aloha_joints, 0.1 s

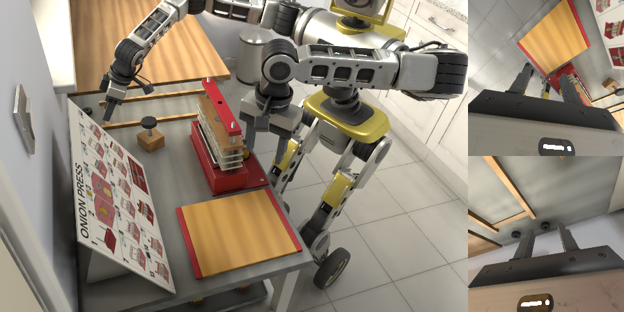R joints 104 50 -122 72 -96 60 -118, 589 -425 96, 33 -24 -91, 58 81 0, 47. L joints 122 22 -113 73 -59 90 61, 509 123 271, 0 0 -100, 28 -96 0, 57. Torso joints 371. Base. Camera 990 495 801, -54 -51 -67, -73 68 6
[2.135, 0.382, -1.975, 1.274, -1.022, 1.571, 1.066, 0.52, 1.822, 0.873, -2.132, 1.262, -1.679, 1.052, -2.067, 0.43, 0.371, 0.000, 0.000, 0.000]

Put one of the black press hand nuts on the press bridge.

[2.135, 0.382, -1.975, 1.274, -1.022, 1.572, 1.066, 0.52, 1.741, 0.893, -2.114, 1.164, -1.695, 0.874, -2.284, 0.43, 0.371, 0.000, 0.000, 0.000]
